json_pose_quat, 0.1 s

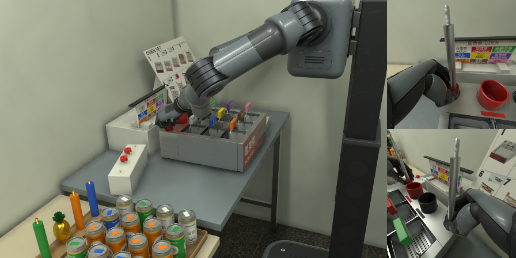R 593 -210 162, -22 48 -85, 92 40 0, 18, tips 14 28 123, 25 63 125, 6 63 124, -13 42 57. L 595 68 158, 20 -48 -85, -92 -39 0, 18, tips 16 -30 122, 25 -66 124, 6 -64 124, -14 -42 57. Base. Camera -80 1285 741, 39 -83 -40, -91 -40 -5
{"right": {"position": [0.593, -0.210, 0.162], "rotation": [0.230, -0.527, -0.805, -0.148], "gripper": 0.018, "thumb": [0.014, 0.028, 0.123], "index": [0.025, 0.063, 0.125], "middle": [0.006, 0.063, 0.124], "ring": [-0.013, 0.042, 0.057]}, "left": {"position": [0.595, 0.068, 0.158], "rotation": [0.151, 0.803, -0.531, 0.225], "gripper": 0.018, "thumb": [0.016, -0.030, 0.122], "index": [0.025, -0.066, 0.124], "middle": [0.006, -0.064, 0.124], "ring": [-0.014, -0.042, 0.057]}, "base": [0.000, 0.000, 0.000]}

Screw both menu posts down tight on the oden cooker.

{"right": {"position": [0.594, -0.210, 0.161], "rotation": [0.227, -0.544, -0.793, -0.152], "gripper": 0.003, "thumb": [0.022, 0.059, 0.111], "index": [0.024, 0.046, 0.119], "middle": [0.006, 0.047, 0.117], "ring": [-0.013, 0.043, 0.057]}, "left": {"position": [0.594, 0.066, 0.158], "rotation": [0.158, 0.790, -0.548, 0.225], "gripper": 0.003, "thumb": [0.020, -0.058, 0.112], "index": [0.024, -0.050, 0.119], "middle": [0.006, -0.050, 0.118], "ring": [-0.013, -0.043, 0.056]}, "base": [0.000, 0.000, -0.001]}
